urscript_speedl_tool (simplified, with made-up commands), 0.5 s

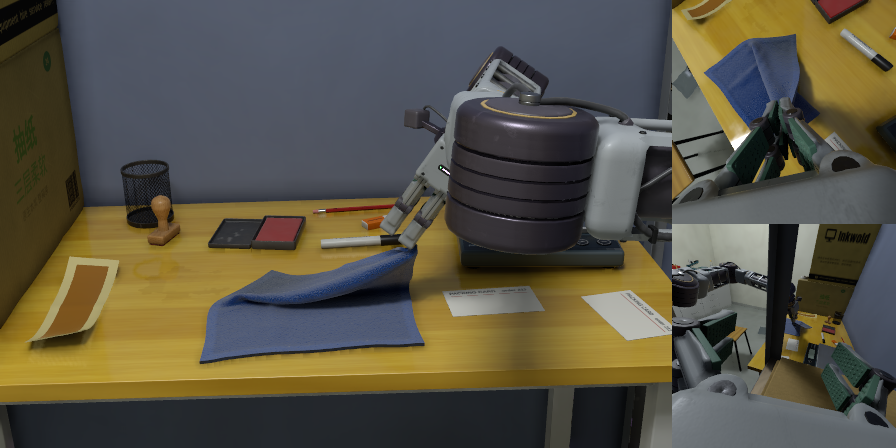R 711 215 1152, -95 17 -25, -22 17 96, 112. L 75 448 1075, -51 84 21, 35 -2 94, 2. Camera 580, -1 38 92, 100 3 0

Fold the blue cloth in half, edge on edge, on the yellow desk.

right: speedl(in_tool([0.000, 0.001, 0.000, 0.00, 0.00, 0.00]), a=5)
right: rq_move(0)
left: speedl(in_tool([-0.028, -0.037, 0.006, 0.05, -0.02, -0.07]), a=5)
left: rq_move(255)
